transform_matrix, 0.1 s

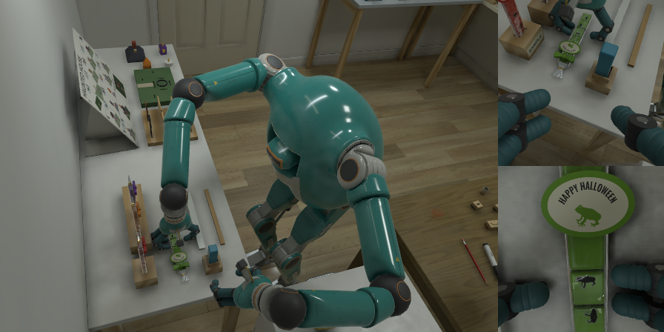R 539 51 -1, -1 -1 -100, 98 -18 0, 43, tips 0 -31 129, 12 29 130, -12 29 130. L 504 300 172, 9 -70 -71, -99 -13 0, 47, tips 0 33 145, 12 -32 147, -12 -32 146. Base. Camera 759 628 1040, -42 -53 -74, -85 51 11
right matrix: 0.175 0.985 -0.006 0.539 0.985 -0.175 -0.009 0.051 -0.010 -0.005 -1.000 -0.001; gripper: 0.043; thumb: 0.000 -0.031 0.129; index: 0.012 0.029 0.130; middle: -0.012 0.029 0.130
left matrix: 0.097 -0.991 0.091 0.504 -0.703 -0.133 -0.699 0.300 0.705 0.004 -0.710 0.172; gripper: 0.047; thumb: 0.000 0.033 0.145; index: 0.012 -0.032 0.147; middle: -0.012 -0.032 0.146
base: 0.000 0.000 0.000

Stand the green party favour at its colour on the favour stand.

right matrix: 0.174 0.985 -0.012 0.538 0.985 -0.174 -0.011 0.050 -0.013 -0.010 -1.000 -0.002; gripper: 0.033; thumb: 0.000 -0.025 0.129; index: 0.012 0.025 0.131; middle: -0.012 0.025 0.131
left gripper: 0.048
